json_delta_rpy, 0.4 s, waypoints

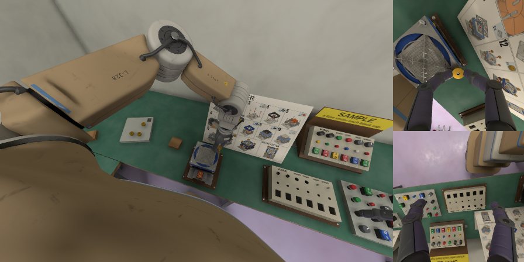R 271 -365 311, 0 0 -100, 0 100 0, 126, tips 0 -74 146, 0 74 147. L 388 73 99, 0 0 -100, 94 -35 0, 17, tips 0 17 146, 0 -17 146. Base. Head 28 55. Camera 81 32 649, 50 27 -82, 47 -88 0

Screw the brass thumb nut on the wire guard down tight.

{"right": {"position": {"x": 0.4, "y": 0.2, "z": 0.8}, "rotation": {"roll": -0.1, "pitch": -0.1, "yaw": 0.0}, "index": {"index_x": 0.0, "index_y": -0.1, "index_z": 0.0}}, "left": {"position": {"x": 0.3, "y": 0.5, "z": -0.2}, "rotation": {"roll": -0.1, "pitch": 0.2, "yaw": -57.0}, "grip": 0.02, "thumb": {"thumb_x": 0.0, "thumb_y": -17.4, "thumb_z": -7.3}, "index": {"index_x": 0.0, "index_y": 23.3, "index_z": -10.2}}}
